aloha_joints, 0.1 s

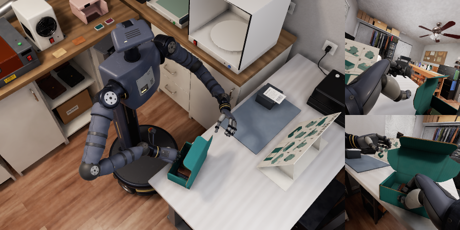R joints 51 62 -104 128 145 38 -51, 401 -101 859, 21 56 -80, 93 14 34, 0, tips 16 40 123, 17 51 125, 7 45 63, -10 42 56, -22 42 51. L joints 15 36 -28 98 131 -25 -38, 542 82 980, 12 -95 -30, -84 7 -55, 55, tips 14 -12 124, 21 -82 126, 4 -82 125, -12 -83 121, -28 -84 109. Torso joints 719. Base. Camera 869 -772 2418, -34 45 -82, 81 59 -1
[0.267, 0.622, -0.489, 1.711, 2.280, -0.444, -0.666, 0.58, 0.014, -0.012, 0.124, 0.021, -0.082, 0.126, 0.004, -0.082, 0.125, -0.012, -0.083, 0.121, -0.028, -0.084, 0.109, 0.889, 1.088, -1.816, 2.230, 2.522, 0.663, -0.892, 0.00, 0.016, 0.040, 0.123, 0.017, 0.051, 0.125, 0.007, 0.045, 0.063, -0.010, 0.042, 0.056, -0.022, 0.042, 0.051, 0.719, 0.000, 0.000, 0.000]

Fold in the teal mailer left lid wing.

[0.354, 0.632, -0.598, 1.656, 2.253, -0.393, -0.539, 0.58, 0.015, -0.011, 0.125, 0.021, -0.082, 0.126, 0.005, -0.082, 0.125, -0.012, -0.083, 0.121, -0.028, -0.084, 0.109, 0.876, 1.083, -1.812, 2.218, 2.506, 0.661, -0.872, 0.00, 0.018, 0.072, 0.106, 0.024, 0.019, 0.105, 0.007, 0.044, 0.063, -0.010, 0.043, 0.056, -0.021, 0.042, 0.052, 0.719, 0.000, 0.000, 0.000]
